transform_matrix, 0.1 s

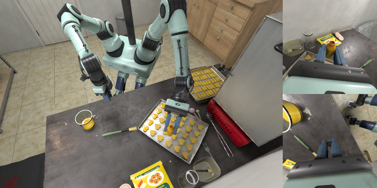R 372 103 101, -4 10 -99, -95 -32 0, 17. L 443 456 146, 93 5 -37, 5 -100 0, 28. Camera 703 454 693, -56 -26 -79, -40 91 -2
right matrix: 0.322 -0.946 -0.035 0.372 -0.941 -0.324 0.101 0.103 -0.107 0.001 -0.994 0.101; gripper: 0.017
left matrix: 0.369 0.054 0.928 0.443 0.020 -0.999 0.051 0.456 0.929 0.000 -0.370 0.146; gripper: 0.028

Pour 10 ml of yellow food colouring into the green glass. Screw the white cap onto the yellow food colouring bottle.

right matrix: 0.360 -0.932 -0.049 0.384 -0.923 -0.363 0.124 0.073 -0.133 0.000 -0.991 0.102; gripper: 0.000
left matrix: 0.375 -0.103 0.921 0.456 -0.035 -0.995 -0.097 0.386 0.926 0.004 -0.377 0.149; gripper: 0.000
